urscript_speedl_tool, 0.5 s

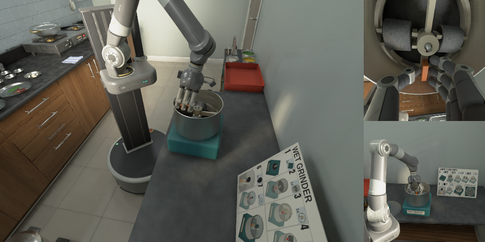R -1 505 688, -26 96 -7, -18 -12 -98, 21, tips 0 -23 176, 30 21 178, 0 22 178, -30 21 178. Base. Camera 727, -2 66 75, 100 3 0

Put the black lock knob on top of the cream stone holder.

speedl(in_tool([-0.012, 0.005, -0.049, 0.01, 0.00, -0.01]), a=5)
rq_move(177)
set_thumb([0.000, -0.026, 0.000])
set_index([0.000, 0.026, 0.000])
set_middle([0.000, 0.025, 0.000])
set_ring([0.000, 0.025, 0.000])
set_base([0.000, 0.000, 0.000])
